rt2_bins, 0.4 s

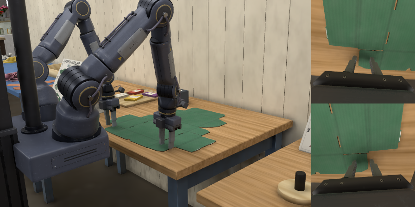R 409 -195 24, -1 8 -100, 5 -100 -8, 40. L 389 179 23, 0 -8 -100, 5 -100 8, 40. Base. Camera -398 -1141 531, 60 75 -27, 77 -63 -4

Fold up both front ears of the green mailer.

0 127 136 125 128 128 129 162 128 120 125 128 128 128 162 128 128 128
